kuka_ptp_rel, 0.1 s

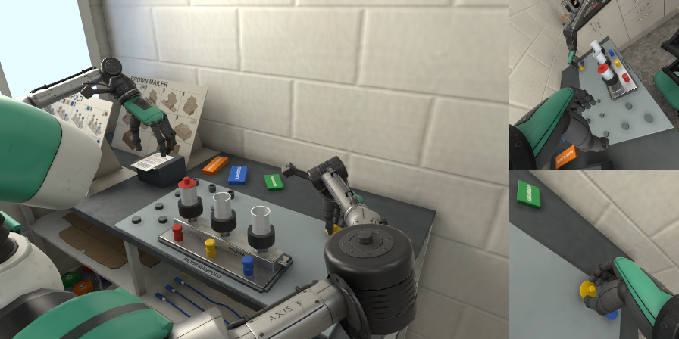R joints 108 32 -106 73 74 -54 48, 690 -151 34, 0 0 -100, 100 3 0, 28, tips 15 25 125, 21 68 125, 3 68 126, -13 68 121, -28 70 109. L joints 127 61 -105 75 133 -86 -63, 530 316 187, 1 1 -100, -20 98 0, 70, tips 15 -4 125, 21 -89 125, 4 -90 126, -13 -90 122, -27 -90 109. Torso joints 219. Base. Camera -6 -434 564, 71 54 -45, 59 -80 -2

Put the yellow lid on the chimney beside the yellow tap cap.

R: PTP_REL {A1 0.51, A2 -0.12, A3 -0.88, A4 0.02, A5 0.52, A6 0.43, A7 0.16}
L: GRIP(69.7)
